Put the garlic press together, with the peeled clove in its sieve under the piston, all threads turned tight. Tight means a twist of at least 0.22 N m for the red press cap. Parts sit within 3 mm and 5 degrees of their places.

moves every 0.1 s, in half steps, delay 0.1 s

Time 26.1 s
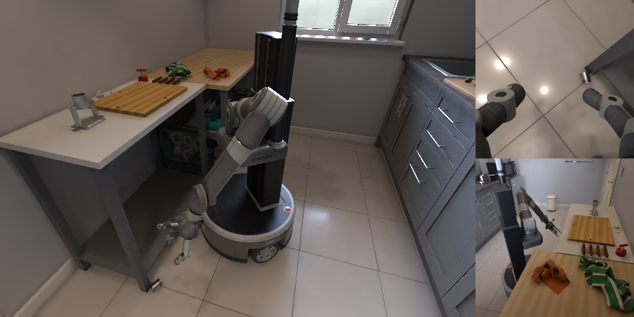C534 R440714400454585474447497585070t500452676i530624658m500545678r470625656e527575435

hold
hold
R500504500
R500514500e500514498
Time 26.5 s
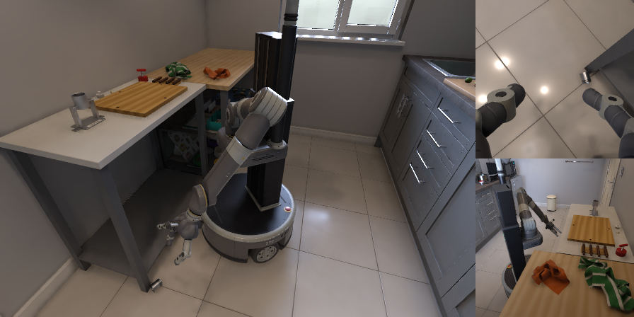C534 R440714400454585474447497585070t500452676i530624658m500545678r470625656e527575435

R500526500e500526500
R500538500e502538500
R500546500e503548497
R500550500e503552495
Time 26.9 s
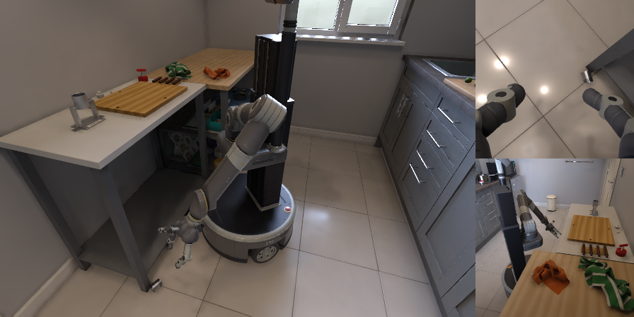C534 R440723400454585474447497585070t500452676i530624658m500545678r470625656e527584435

R500544500e502546499
R500542500e500542500
R500540500e500540500
R500540500e500540500
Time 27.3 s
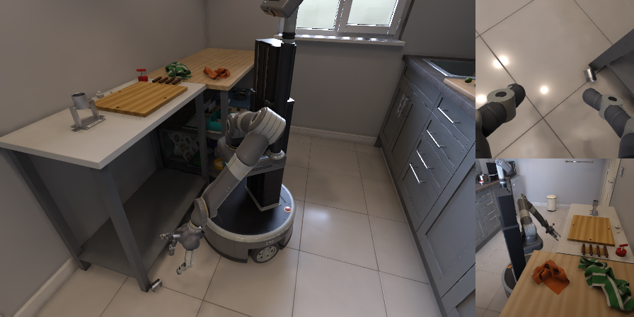C534 R440732400454585474447497585070t500452676i530624658m500545678r470625656e527594434

R500538500e500538500
R500538500e500536500
R500538500e500538500
R500538500e500538502
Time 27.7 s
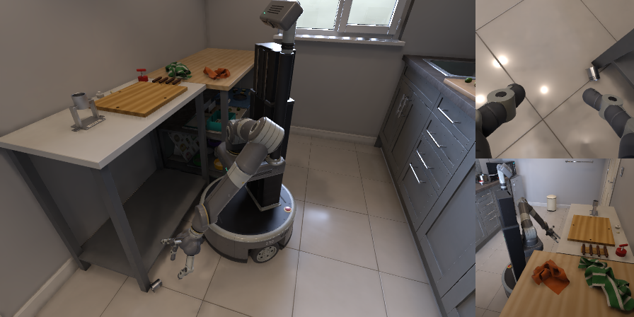C534 R440741400454585474447497585070t500452676i530624658m500545678r470625656e527602434

R500538500e500538502
R500536502e500534502
R500526502e497526505
R500512500
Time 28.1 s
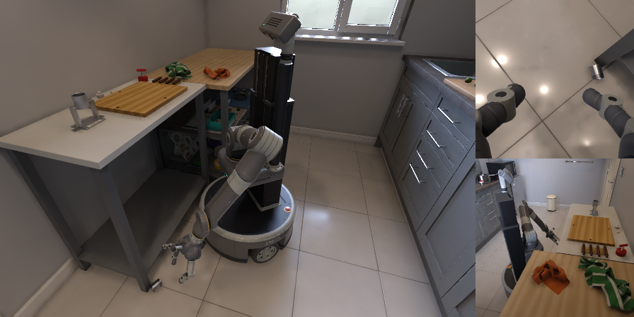C534 R440749400453585474447497585070t500452676i530624658m500545678r470625656e527610435

hold
hold
hold
hold
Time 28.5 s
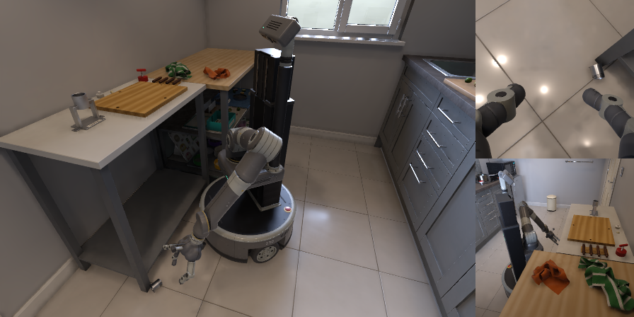C534 R440749400454585474447497585070t500452676i530624658m500545678r470625656e527610435

R490512506500508500500
R479526510500518500500e497530485
R470538514500528500500e492542480
R465544519500534502500
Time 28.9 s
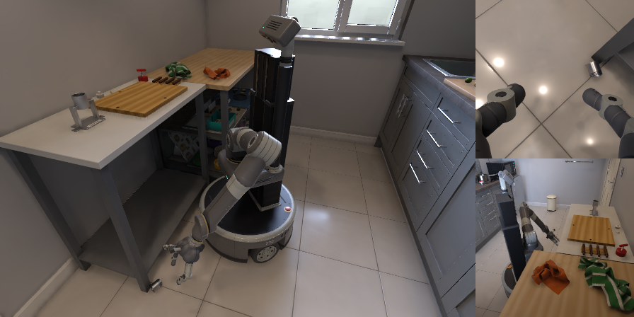C534 R436754402451585481459497591070t500452676i530624658m500545678r470625656e526616432

R461548520500534502500
R461550520500534500500
R460550522500536500500
R460550522500536502500e434534483
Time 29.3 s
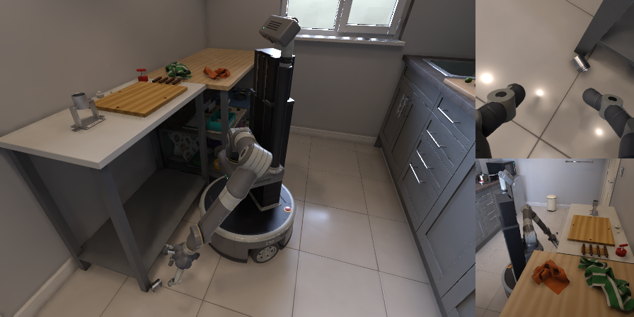C534 R427765407447584495485497599070t500452676i530624658m500545678r470625656e516624427

R459550519500534502500e423532486
R455554518500538502500e412536490
R456554521500536500500e409538495
R459552519500536500500e407538501
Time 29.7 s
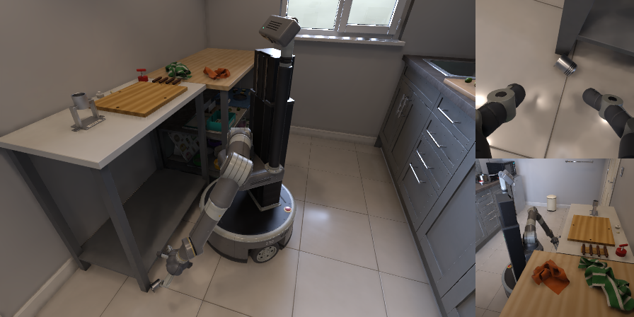C534 R418777411446584510513496599070t500452676i530624658m500545678r470625656e497632425

R459554519500536500500e404542507
R461556520500534500500e403548512
R459558519500534502500e403556519
R457560519500534502500e406564525
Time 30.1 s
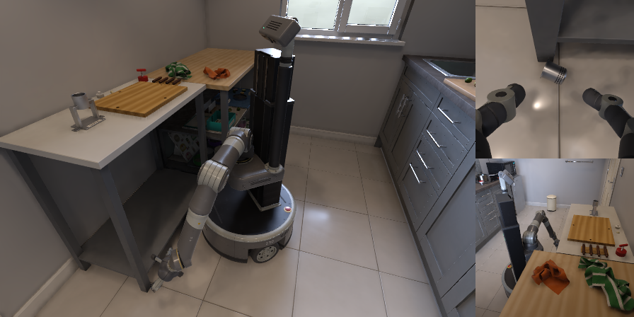C534 R408789416450583525540496592070t500452676i530624658m500545678r470625656e475643428

R459562519500534500500e413570531
R463562518500530500500
R475554513498522501500e439568531
R486542507498512501500e450548529
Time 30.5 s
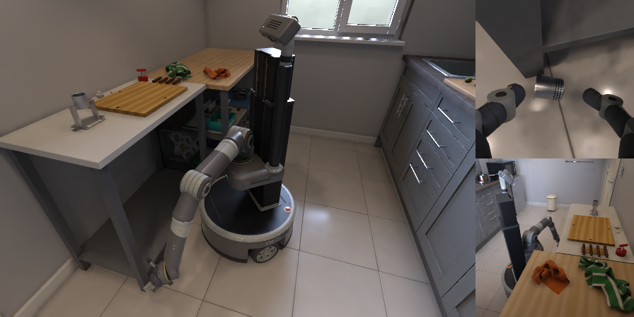C534 R401803420457583536560496580070t500452676i530624658m500545678r470625656e458660435

R491520502e478524513
R498506500500500500500e497506503
hold
hold
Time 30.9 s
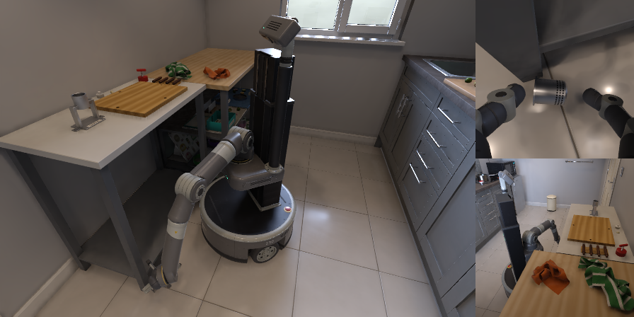C534 R400806420458583537561496579070t500452676i530624658m500545678r470625656e456663437

R496518501
R491536502
R495540505
R498532501
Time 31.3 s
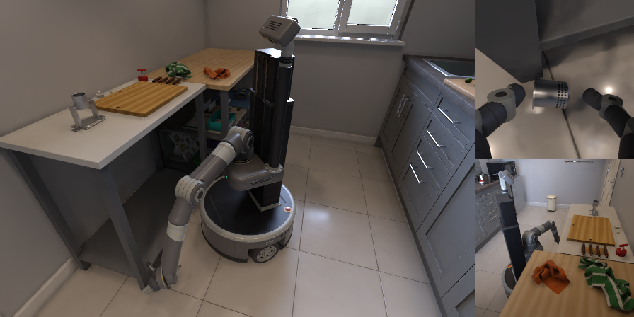C534 R398812421458583537562496579070t500452676i530624658m500545678r470625656e455670438

R500528500
R500524500
R500522500
R500520500
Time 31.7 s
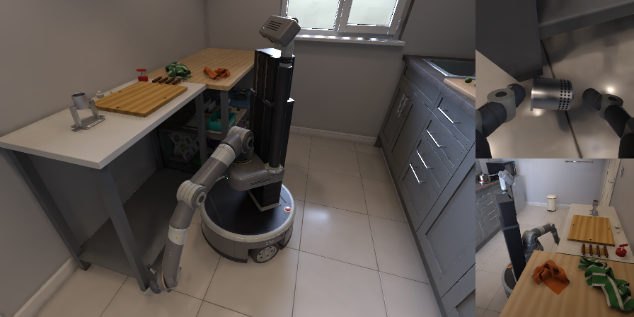C534 R398817421458583537561496579070t500452676i530624658m500545678r470625656e455676440

R500510500
R500504500
hold
hold
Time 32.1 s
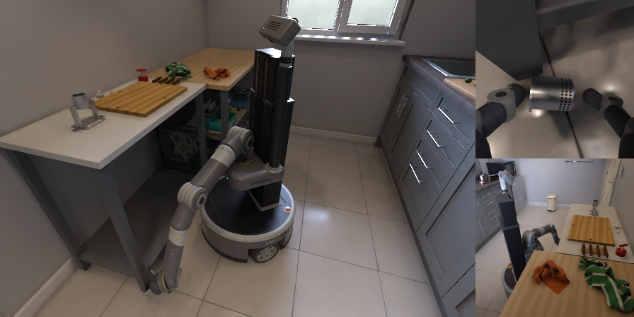C534 R398819421458583537561496579070t500452676i530624658m500545678r470625656e455678440

R500498500t500504500i500501499m500496500
Rt500505500m500495500
Rt500505500m500495500
Rt500505500m500495500
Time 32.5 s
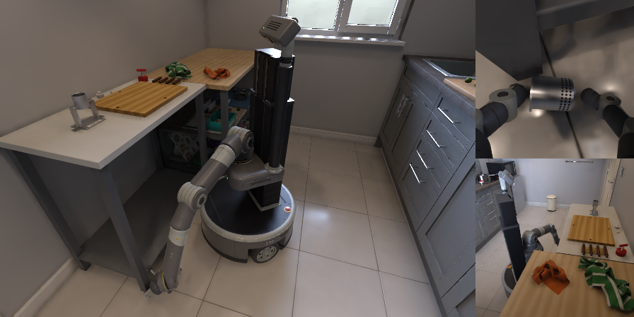C534 R398819421457583537561496579062t500455676i530623658m500541678r470625656e455678440

Rt500505500m500495500
Rt500505500m500495500
Rt500505500m500495500
Rt500505500m500494500
